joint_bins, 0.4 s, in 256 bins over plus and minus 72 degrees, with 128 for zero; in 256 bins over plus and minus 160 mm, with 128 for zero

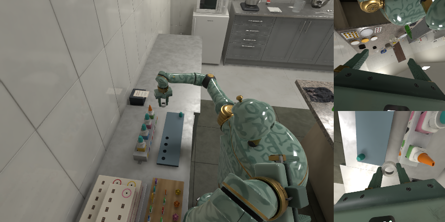R joints 107 91 -88 95 -130 120 -139, 400 -564 966, 0 1 -100, 98 19 0, 38. L joints 118 5 8 83 -132 -144 32, 183 264 1436, -84 -25 -48, -5 -84 54, 110. Torso joints 255. Base. Camera 483 421 1846, -8 -72 -69, -99 11 0

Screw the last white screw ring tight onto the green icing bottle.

142 103 120 103 123 138 108 77 126 128 128 130 128 128 128 255 132 128 128 128
